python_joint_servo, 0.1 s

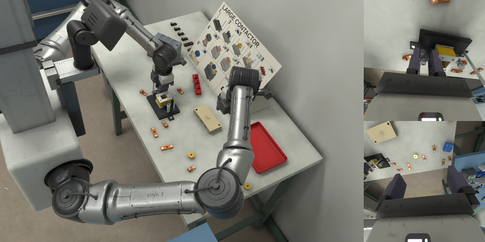R joints 114 34 -96 89 110 -98 56, 547 -168 303, 0 0 -100, 0 -100 0, 94. L joints 103 43 -117 108 95 -72 62, 498 217 62, -3 1 -100, 2 -100 -1, 23. Torso joints 230. Base. Camera 40 -660 1188, 33 49 -81, 89 -45 9
right.servo_j([1.998, 0.586, -1.681, 1.551, 1.923, -1.706, 0.969])
right.gripper.move(0.094)
left.servo_j([1.800, 0.758, -2.034, 1.878, 1.665, -1.251, 1.082])
left.gripper.move(0.023)
torso.move(0.230)
base.move(0.000, 0.000, 0.000)

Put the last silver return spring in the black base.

left.servo_j([1.799, 0.759, -2.033, 1.877, 1.665, -1.250, 1.081])
left.gripper.move(0.028)
